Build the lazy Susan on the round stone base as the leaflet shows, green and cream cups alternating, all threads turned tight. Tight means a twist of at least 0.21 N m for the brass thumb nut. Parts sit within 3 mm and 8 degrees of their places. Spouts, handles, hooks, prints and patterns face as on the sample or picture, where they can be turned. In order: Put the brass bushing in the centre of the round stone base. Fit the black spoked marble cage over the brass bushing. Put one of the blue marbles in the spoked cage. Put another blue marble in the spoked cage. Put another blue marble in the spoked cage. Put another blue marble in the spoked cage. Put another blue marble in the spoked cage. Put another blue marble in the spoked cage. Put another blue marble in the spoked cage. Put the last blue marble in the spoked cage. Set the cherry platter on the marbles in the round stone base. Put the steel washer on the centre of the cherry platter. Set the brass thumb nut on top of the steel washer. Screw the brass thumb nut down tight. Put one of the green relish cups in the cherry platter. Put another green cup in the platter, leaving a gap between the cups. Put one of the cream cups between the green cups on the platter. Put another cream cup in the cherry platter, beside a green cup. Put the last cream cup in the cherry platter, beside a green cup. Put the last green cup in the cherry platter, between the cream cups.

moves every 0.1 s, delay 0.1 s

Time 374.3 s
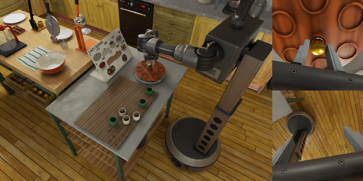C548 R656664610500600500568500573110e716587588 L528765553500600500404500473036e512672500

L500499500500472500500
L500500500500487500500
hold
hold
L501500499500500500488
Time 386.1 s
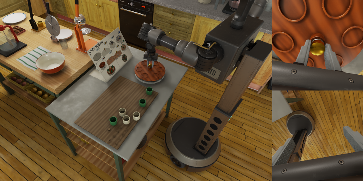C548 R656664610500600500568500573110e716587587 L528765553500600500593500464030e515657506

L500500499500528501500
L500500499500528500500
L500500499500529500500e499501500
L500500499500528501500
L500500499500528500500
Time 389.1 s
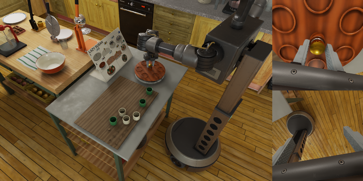C548 R656664610500600500568500573110e716587587 L528765553500600500592500538036e512670500

L500500500500443501500e500501498
L500500500500444500500
L501500500500444500500e501497503
L500500500500447500500
L500500500500458500500
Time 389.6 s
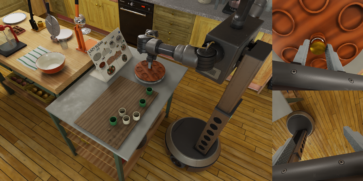C548 R656664610500600500568500573110e716587587 L528765553500600500523500597036e512673499

L500500499500473500500e500501500
L500500499500487500500
hold
hold
L500500500500501500489
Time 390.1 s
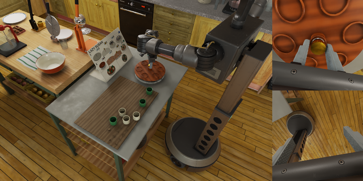C548 R656664610500600500568500573110e716587588 L528765553500600500489500599036e512672499

hold
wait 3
L500499499500500500493
L500499499500500500504
hold
hold
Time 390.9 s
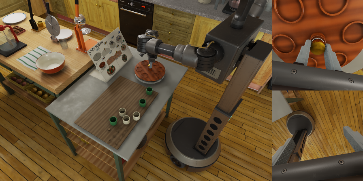C548 R656664610500600500568500573110e716587588 L528765553500600500490500600030e512672499

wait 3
L500499499500510500500
L500499499500521500500
L500499499500528500500
L500500499500529500500
L500499500500529500500
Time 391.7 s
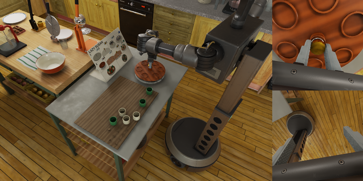C548 R656664610500600500568500573110e716587588 L528765553500600500517500599030e512671500

L500499500500529500500
L500500500500528500500
L500500500500528500500
L500500500500528500500e502489505
L500499500500529500500
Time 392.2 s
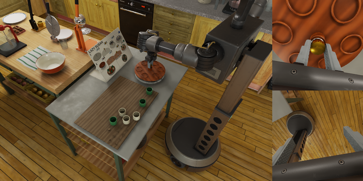C548 R656664610500600500568500573110e716587588 L528765553500600500561500579030e512668501

L500499500500528500500
L500499500500528500500
L500499500500528500500
L500499500500529500500
L500499500500528501500
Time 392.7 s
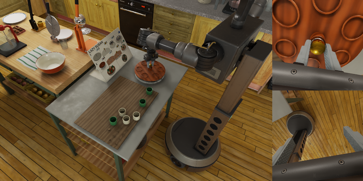C548 R656664610500600500568500573110e716587588 L528765553500600500591500542030e513664503

L500499500500528501500
L500499500500528500500
L500499500500528500500
L500500500500497500500
hold
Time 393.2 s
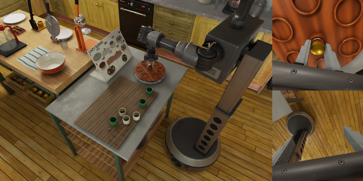C548 R656664610500600500568500573110e716587588 L528765553500600500600500499030e514661504

hold
hold
hold
L500500500500501500500
L500500501500504500500
L500500501500505500500
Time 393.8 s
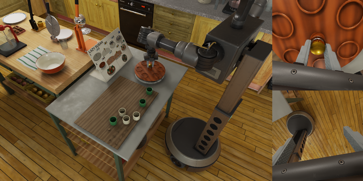C548 R656664610500600500568500573110e716587588 L528765553500600500599500512030e514662504

L500500501500504500500
hold
hold
L500500501500502500511
hold
hold
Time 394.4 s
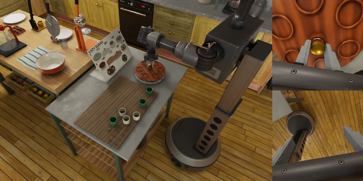C548 R656664610500600500568500573110e716587588 L528765553500600500600500508030e514661504

hold
hold
hold
hold
L500492499
L500484498500500500523
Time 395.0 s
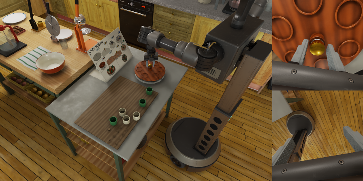C548 R656664610500600500568500573110e716587588 L528765553500600500600500507041e514661504

L500475495500499500500
L500473488500498500500
L499478474500494500500
L499488461500489500500
L498500451500485500500
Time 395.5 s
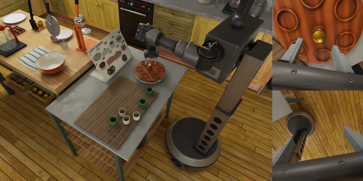C548 R656664610500600500568500573110e716587588 L528755548500600500599500510064e510654499

L497507448500482500500e478502462
L497511447500481500500
L498511448500481500500
L499512447499481499500
L498511448499481499500
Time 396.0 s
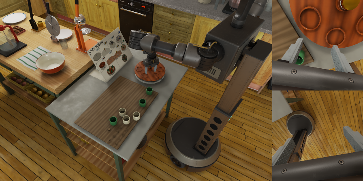C548 R656664610500600500568500573110e716587588 L526758524500600501592500538064e499655480

L498513448500482500500
L498515449500483500500
L498518457500487500500
L499520467499492500500
L500519482
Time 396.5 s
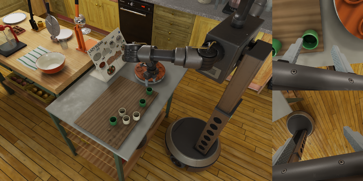C548 R656664610500600500568500573110e716587588 L525764500500600500577500563064e493662459

L500516493500499500500
L499510499
hold
L500500500
Le500497504
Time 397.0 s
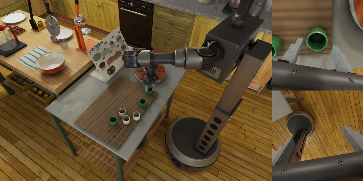C548 R656664610500600500568500573110e716587588 L525771495500600500575500566064e493667455

hold
hold
hold
hold
L499507500
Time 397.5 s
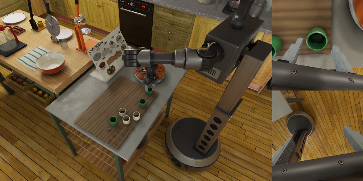C548 R656664610500600500568500573110e716587587 L525771495500600500575500566064e493666456

L498513500500501500500
L498520500
L499521500499501500500
L500519500
L500513501
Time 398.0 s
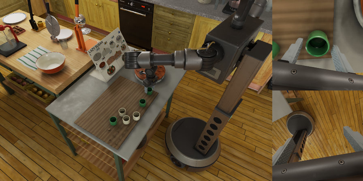C548 R656664610500600500568500573110e716587587 L524777495500600500576500565064e494671457

hold
L500502500
hold
L500500499501500500482
hold
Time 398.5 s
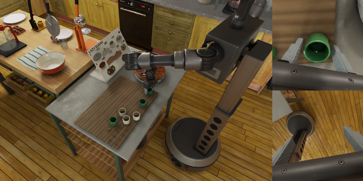C548 R656664610500600500568500573110e716587587 L524781495500600499576500565064e494673457

L500500500500500500500
hold
hold
hold
L500493500500500500497
L501484501
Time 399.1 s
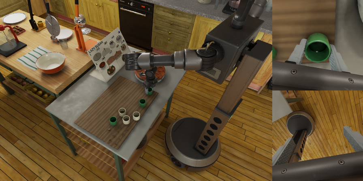C548 R656664610500600500568500573110e716587587 L524781495500600500576500565048e494673457

L507473507
L514468516
L525472527e505483536
L532479536e511488550
L536486543e516492558
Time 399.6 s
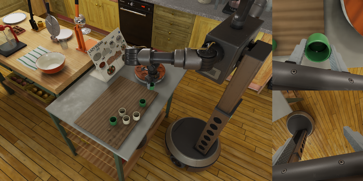C548 R656664610500600500568500573110e716587587 L529769500500600500576500565048e494666463

L535490546e520497557
L530492549e522497553
L525492550e524495549
L519491553
L515492554
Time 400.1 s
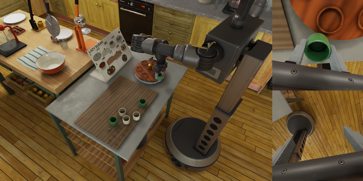C548 R656664610500600500568500573110e716587588 L545764523500600499576500565048e504664490

L511493555
L508496552
L505503543
L503510532
L501515517501500500500
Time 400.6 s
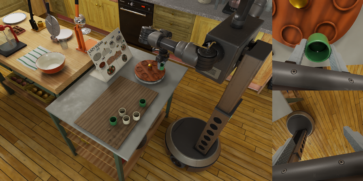C548 R656664610500600500568500573110e716587588 L550762548500600499576500565048e517663507

L500514507
L499510500
hold
hold
hold
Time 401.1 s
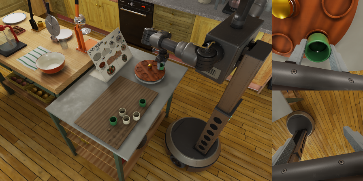C548 R656664610500600500568500573110e716587588 L550768552500600500576500565048e520667510

hold
L500501500
L500503499
L500504499
L500505499
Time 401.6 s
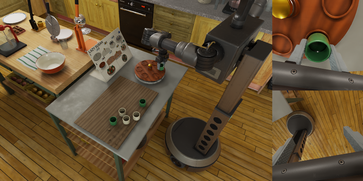C548 R656664610500600500568500573110e716587588 L550768552500600500576500565048e520668510

L500506500
L500506500500500500513
L500504500
hold
hold
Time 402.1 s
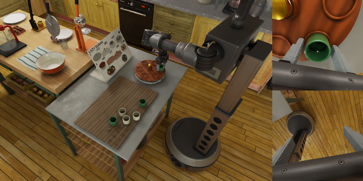C548 R656664610500600500568500573110e716587588 L550771552500600500576500565061e520670510

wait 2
L500492500
L500483499
L499471498
L497466493500500500503e491474494
L491469480500498500500e483475484
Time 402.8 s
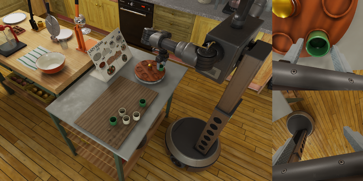C548 R656664610500600500568500573110e716587588 L550765552500600500576500565061e519666509

L485479466500496500500e476481473
L479491455500494500500
L477500449500494499500
L476506447499493499500
L476505447499493500500
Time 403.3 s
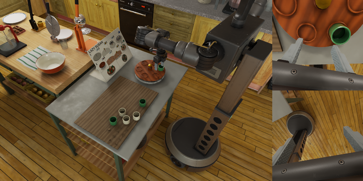C548 R656664610500600500568500573110e716587588 L543756536500600501572500570064e508658496

L476505447499492500500
L476506447500493500500e478502447
L476506447500493500500e481502445
L476506447500493500500e485502444
L476505447500492500500e487501440
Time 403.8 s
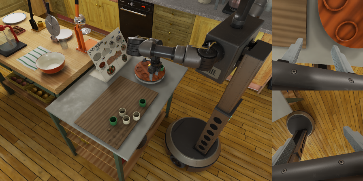C548 R656664610500600500568500573110e716587588 L531759510500600500563500578064e496660471

L476506447500492500500e492502439
L476506447500493500500e495501436
L477506447499493500500
L477507447499493500500
L477508450500493500500
